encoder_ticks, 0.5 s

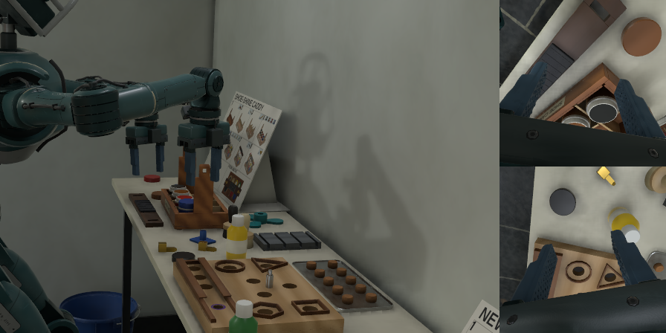R joints 104 67 -94 106 -83 96 -78, 430 -335 187, 1 1 -100, 89 46 1, 58. L joints 74 48 -75 120 81 -92 9, 394 153 99, 5 -9 -100, 88 48 0, 73. Torso joints 351. Base. Camera 28 -1975 574, 29 93 -21, 96 -29 5
3231,2815,974,3254,1108,3141,1155,58,2887,2590,1193,3413,2970,1000,2151,73,351,0,0,2048

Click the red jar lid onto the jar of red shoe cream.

3231,2815,974,3254,1107,3141,1155,58,2849,2794,1219,3381,2996,1025,1929,73,351,0,0,2048
